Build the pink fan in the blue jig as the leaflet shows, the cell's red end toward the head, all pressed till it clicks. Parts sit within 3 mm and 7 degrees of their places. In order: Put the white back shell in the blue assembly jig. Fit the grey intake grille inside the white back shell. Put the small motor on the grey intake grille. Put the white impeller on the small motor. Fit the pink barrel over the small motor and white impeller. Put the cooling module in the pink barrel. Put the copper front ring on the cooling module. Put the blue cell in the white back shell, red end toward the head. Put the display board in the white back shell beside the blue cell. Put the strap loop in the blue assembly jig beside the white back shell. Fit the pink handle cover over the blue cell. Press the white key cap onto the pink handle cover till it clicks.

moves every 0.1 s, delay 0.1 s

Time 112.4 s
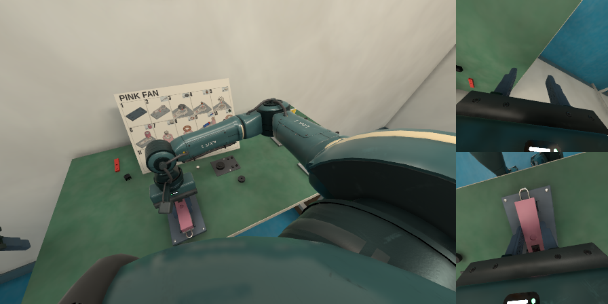C545 R467621303507598484408500461033e532562342 L379604272477595523425498434060e374548186

hold
hold
hold
R500499500501500500518
hold
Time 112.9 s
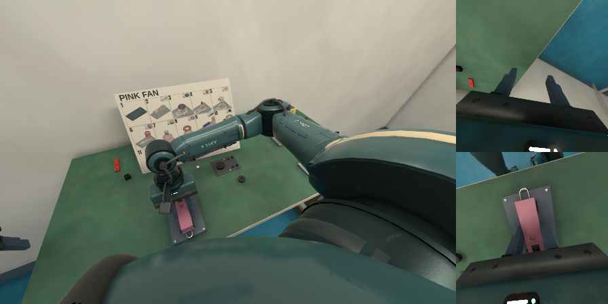C545 R467621303507598484408500461035e531562342 L379604272477594523425498434060e374548186

R500498500
R501496501
R503486503500504501500
R507477506501510501500
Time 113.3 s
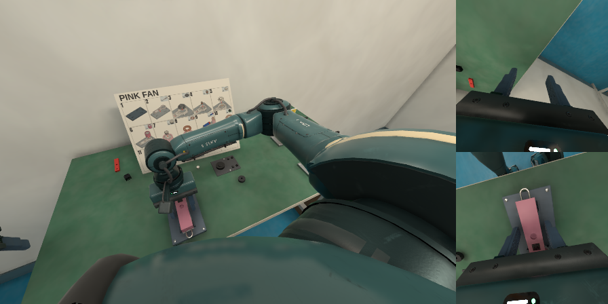C545 R468618304506599484407500462051e533561342 L379604272477594523425498434060e374548186

R514480512503518503500
R520490517505525505500
R522497520507529507500
R521499521508529508500
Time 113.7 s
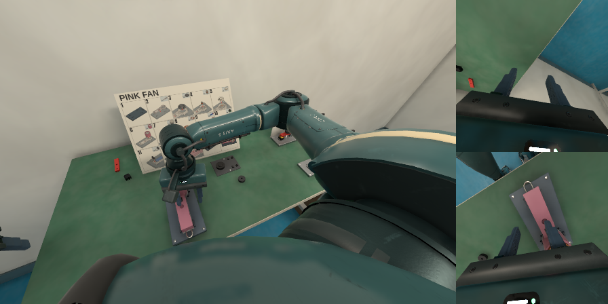C545 R475612310495600491400495494051e546557344 L379604272477594523425498434060e374548186

R518500521508529508500
R514500522508529507500
R508500522506529506500
R503500523505530507500
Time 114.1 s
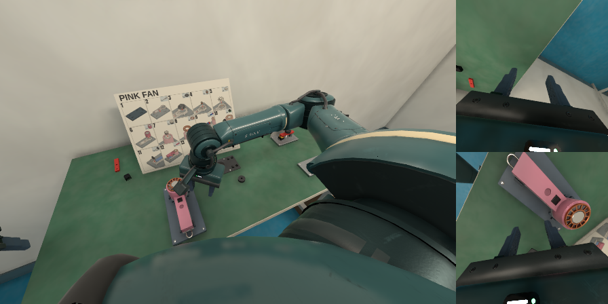C545 R481612319484599507408483535051e559557342 L379604272477594523425498434060e374548186

R499500523503531507500
R496499523501530506500
R493500523497530504500
R492500522493530502500e495501501
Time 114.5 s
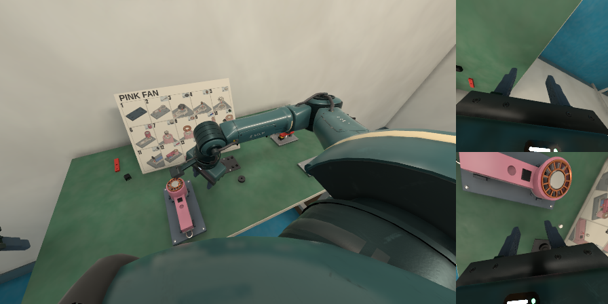C545 R480612329481597516434476571051e561559341 L379604272477594523425498434060e374548186

R492500521491530501500e492498502
R492500521491530500500e489500502
R492501521492529498500
R492501521492529497500
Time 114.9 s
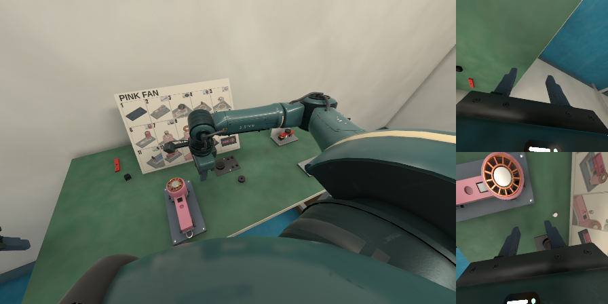C545 R476612338488599510471487595051e557559342 L379604272477594523425498434060e374548186

R492500521493529497500
R492500521493530496500
R492500520494530496500
R493501519496529496500
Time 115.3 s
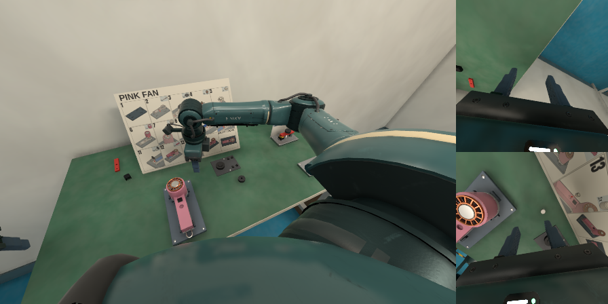C545 R473612346496600503513498599051e550560343 L379604272477594523425498434060e374548186

R494503518497526496500
R494507515498522497500
R496511509499513499500
R499514504500506500500
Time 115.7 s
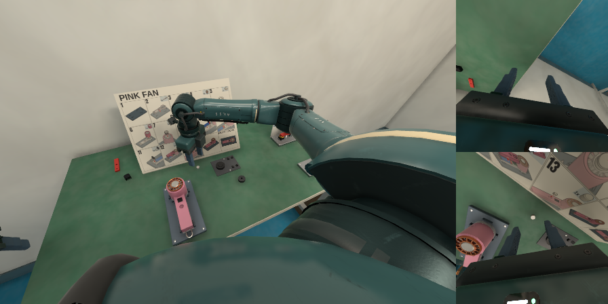C545 R471615353500600499543500590051e545561343 L379604272477594523425498434060e374548186

R500510501
hold
hold
hold
hold
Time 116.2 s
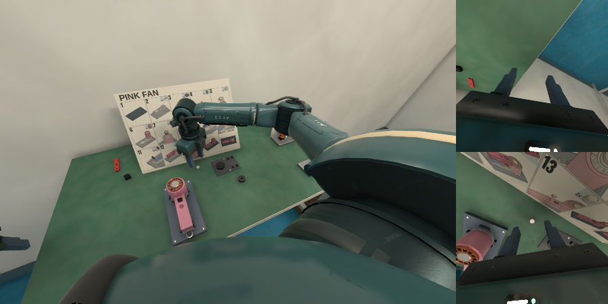C545 R470617353500600500545500590051e544562343 L379604272477594523425498434060e374548186

R501511500501500500478
R501521500
R501524500
R499518500
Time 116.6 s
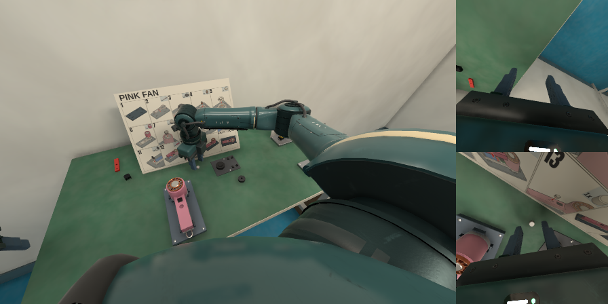C545 R471623353500600500545500590035e544564342 L379604272477594523425498434060e374548186

R500511500
hold
hold
hold
R500500500500501500472
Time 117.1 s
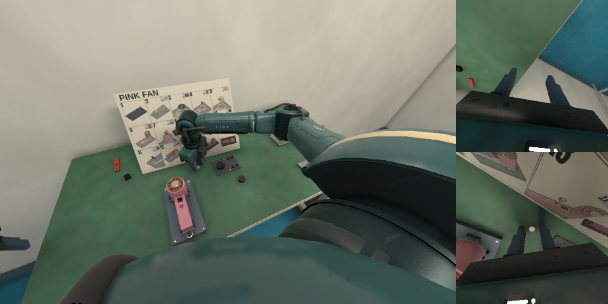C545 R471627353500600500545499590029e544566341 L379604272477594523425498434060e374548186

hold
R500500500500500500500
hold
hold
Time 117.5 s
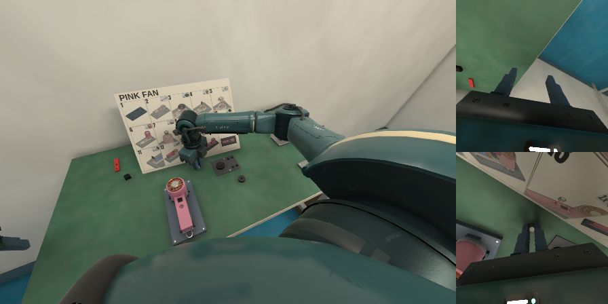C545 R471627353500600500545499589011e544566341 L379604272477594523425498434060e374548186

hold
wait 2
R500485499
R501470496
R502464484502500502500
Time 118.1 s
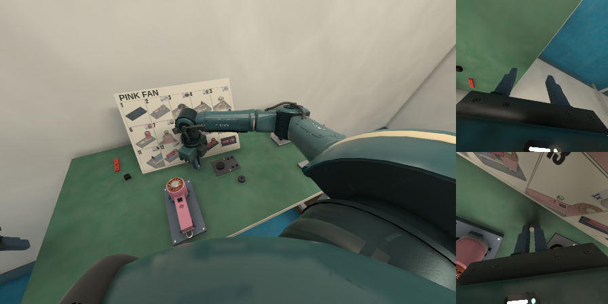C545 R471621352500600501545499589011e545564342 L379604272477594523425498434060e374548186

R503469471503500504500
R504479461506500507500
R504489454508500510500
R504496451505500507500
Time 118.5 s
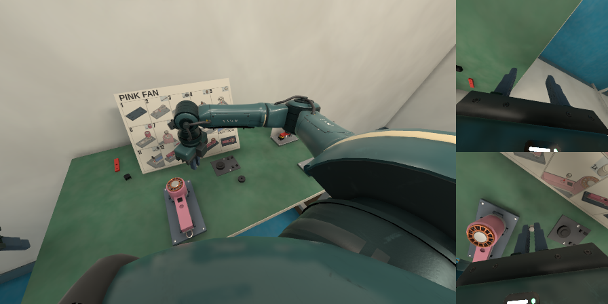C545 R472612340492599508545496589011e550561343 L379604272477594523425498434060e374548186

R502499450500500502500
R497501450494500496500e477504500
R492502451491499491500
R487501460492499491500
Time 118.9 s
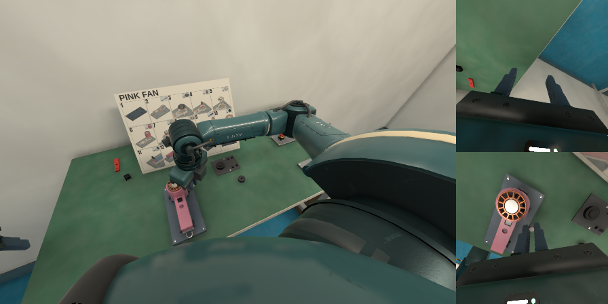C545 R471611316494600505545499589011e543564342 L379604272477594523425498434060e374548186

R484502469495500493500
R487505479
R492507488499500499500
R496506495
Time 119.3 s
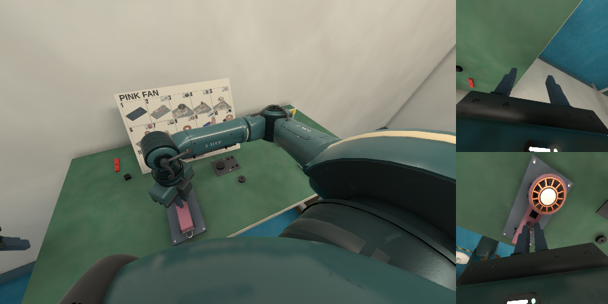C545 R466613307500600500545500589011e532567340 L379604272477594523425498434060e374548186

hold
hold
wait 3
R499502501
R499503501
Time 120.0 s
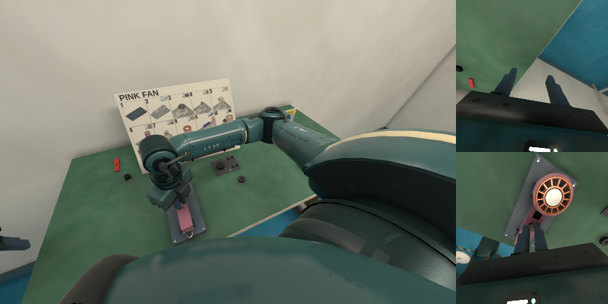C545 R466614306500600500545500589011e532567340 L379604272477594523425498434060e374548186

R499504501
R500505500
R500506500
R500505500
